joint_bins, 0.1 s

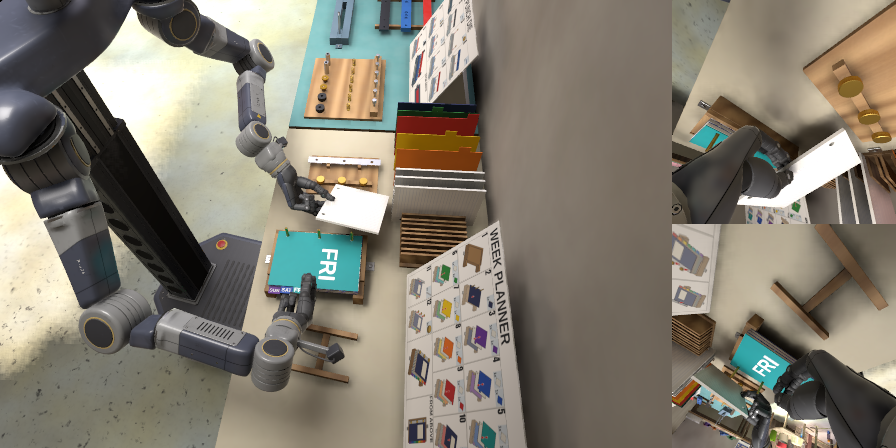R joints 50 47 -60 59 93 -97 83, 490 -170 126, -14 99 3, -3 2 -100, 0, tips 16 44 124, 24 54 125, 5 51 125, -10 42 60, -22 40 55. L joints 64 38 -125 110 -15 -51 -80, 464 67 94, 100 0 -9, 8 50 86, 0, tips 15 -42 124, 22 -55 126, 7 -56 125, -10 -40 60, -21 -40 55. Torso joints 628. Base. Camera 694 -528 956, -19 52 -84, 96 28 -5

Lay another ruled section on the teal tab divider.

128 128 128 128 128 128 128 0 128 128 128 128 128 128 128 128 128 128 128 128 128 128 128 124 130 136 137 136 119 122 1 128 128 128 128 128 128 128 128 128 128 128 127 128 128 128 127 128 128 128
